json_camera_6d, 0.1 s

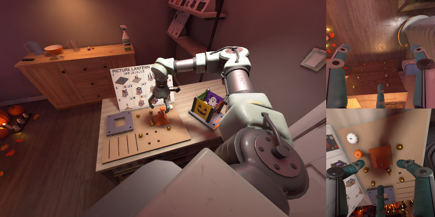R -11 -14 703, -2 70 71, -43 64 -64, 84, tips 0 -50 146, 43 25 147, -44 25 146. L -567 390 133, 0 70 72, 76 -46 45, 142, tips 0 82 147, 71 -41 147, -71 -41 147. Base. Head -40 46. Camera 645, 0 -70 -72
{"right": {"position": [-0.011, -0.014, 0.703], "rotation": [0.902, 0.316, -0.293, -0.430, 0.637, -0.639], "gripper": 0.084, "thumb": [0.000, -0.050, 0.146], "index": [0.043, 0.025, 0.147], "middle": [-0.044, 0.025, 0.146]}, "left": {"position": [-0.567, 0.390, 0.133], "rotation": [-0.645, -0.548, 0.532, 0.764, -0.463, 0.449], "gripper": 0.142, "thumb": [0.000, 0.082, 0.147], "index": [0.071, -0.041, 0.147], "middle": [-0.071, -0.041, 0.147]}, "base": [0.000, 0.000, 0.000], "head": [-0.701, 0.800]}

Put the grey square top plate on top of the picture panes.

{"right": {"position": [-0.083, 0.017, 0.702], "rotation": [0.848, 0.387, -0.363, -0.530, 0.598, -0.601], "gripper": 0.084, "thumb": [0.000, -0.050, 0.146], "index": [0.043, 0.025, 0.146], "middle": [-0.043, 0.025, 0.147]}, "left": {"position": [-0.567, 0.390, 0.133], "rotation": [-0.645, -0.549, 0.532, 0.764, -0.463, 0.450], "gripper": 0.142, "thumb": [0.000, 0.082, 0.147], "index": [0.071, -0.041, 0.147], "middle": [-0.071, -0.041, 0.147]}, "base": [0.000, 0.000, 0.000], "head": [-0.700, 0.800]}
